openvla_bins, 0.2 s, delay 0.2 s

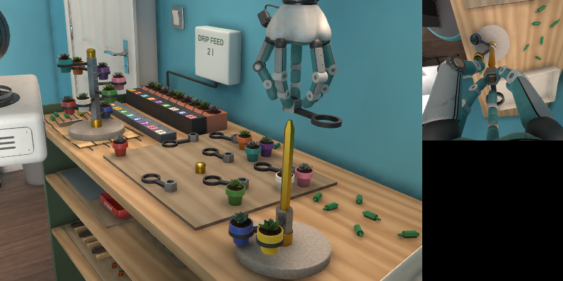R 141 -78 820, -1 94 33, 90 15 -42, 54, tips 0 -35 146, 19 -3 152, 21 28 146, -20 28 147, -20 -3 151. Camera 504, 0 -94 -33

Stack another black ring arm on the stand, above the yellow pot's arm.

127 137 131 126 129 125 87 128 128 128 128 128 128 128 128 128 128 128 128 128 128 128
